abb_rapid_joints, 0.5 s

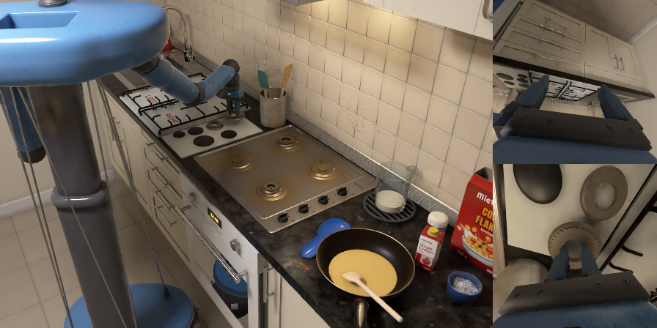R joints 29 41 55 0 -91 0, 607 -505 61, 6 -4 -100, 49 87 0, 25. L joints 20 2 132 36 -110 -48, 465 224 198, 45 -42 -79, 73 68 5, 94. Torso joints 789. Base. Camera -1376 -499 1066, 84 -2 -55, -4 -100 -2
T_ROB_R: MoveAbsJ [28.8,40.8,54.5,-0.1,-91.2,0.4], vmax, fine, tool0;
T_ROB_R: g_MoveTo 24.8;
T_ROB_L: MoveAbsJ [19.9,1.5,132.2,35.9,-110.2,-48.3], vmax, fine, tool0;
T_ROB_L: g_MoveTo 94.0;
Set_torso [788.8];
Set_base [0.0,0.0,0.0];

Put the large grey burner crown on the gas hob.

T_ROB_R: MoveAbsJ [35.3,22.6,86.7,-0.1,-105.2,3.6], vmax, fine, tool0;
T_ROB_R: g_MoveTo 32.0;
Set_base [0.0,-0.1,0.0];
